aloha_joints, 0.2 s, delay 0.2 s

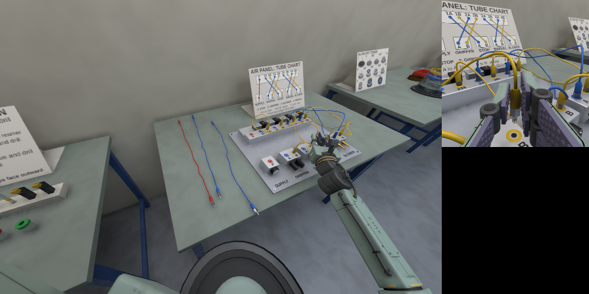R joints 93 72 -93 114 4 -19 -113, 836 -231 932, 100 6 -5, 6 -100 3, 12. Torso joints 620. Base. Camera 234 24 1353, 69 21 -69, 30 -95 0
[1.623, 1.262, -1.626, 1.997, 0.074, -0.339, -1.979, 0.10, 0.620, 0.000, 0.000, 0.000]

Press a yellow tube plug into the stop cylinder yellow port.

[1.624, 1.243, -1.635, 1.990, 0.058, -0.334, -1.982, 0.00, 0.620, 0.000, 0.000, 0.000]
